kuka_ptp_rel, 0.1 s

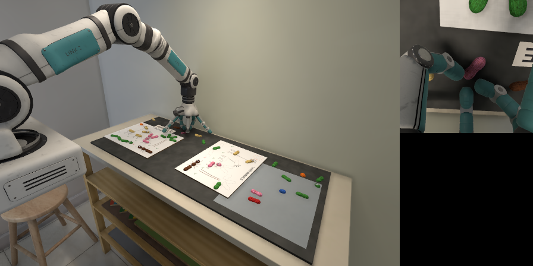R joints -4 60 66 0 57 -37, 725 44 20, -4 0 -100, 76 65 -4, 20, tips 0 -18 133, 113 -37 129, 11 15 133, -11 15 133, -112 -36 130. Torso joints 669. Base. Camera -5 -543 453, 74 52 -43, 58 -81 3

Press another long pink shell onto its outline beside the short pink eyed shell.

PTP_REL {A1 -0.05, A2 0.32, A3 -0.21, A4 -0.04, A5 -0.01, A6 -0.27}
GRIP(20.7)
